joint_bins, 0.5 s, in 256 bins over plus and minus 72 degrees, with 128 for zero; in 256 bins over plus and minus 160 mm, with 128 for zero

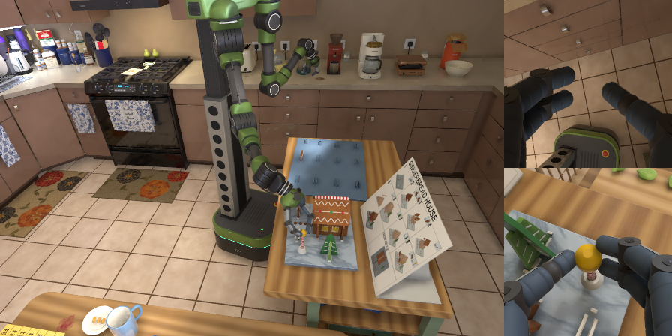R joints 51 31 59 54 -58 49, 609 -738 111, 53 -56 -64, -71 -70 2, 16, tips 0 -18 145, 12 15 146, -12 15 147. L joints 61 -6 137 11 -99 109, 229 573 206, -26 48 -84, 95 -1 -30, 24, tips 0 21 145, 12 -20 147, -12 -20 146. Torso joints 752. Base. Camera 833 -1500 942, -38 72 -57, 90 43 -6

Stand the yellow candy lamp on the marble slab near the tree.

128 128 126 129 129 127 3 128 128 128 128 128 128 128 128 128 128 128 128 128 128 128 49 128 128 128 128 128 128 128 128 128 128 128 128 128
